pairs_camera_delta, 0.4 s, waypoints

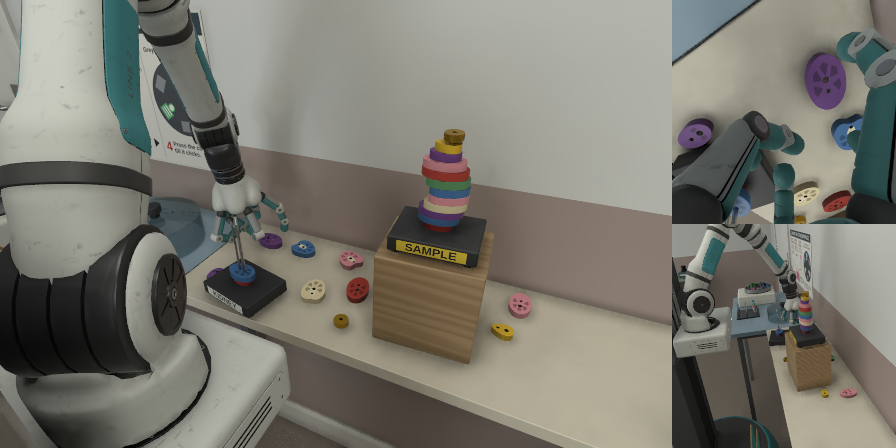R -188 25 890, 12 78 61, 93 12 -34, 62, tips 0 15 127, 72 -23 147, 44 61 147, -16 22 108, -26 -9 109. Camera 523, -3 -86 -51

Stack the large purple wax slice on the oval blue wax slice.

position x=+1 y=+35 z=+22 grip=+1 thumb thumb_x=+0 thumb_y=+0 thumb_z=+0 index index_x=+0 index_y=+0 index_z=+0 middle middle_x=+0 middle_y=+0 middle_z=+0 ring ring_x=+0 ring_y=+0 ring_z=+0 little little_x=+0 little_y=+0 little_z=+0
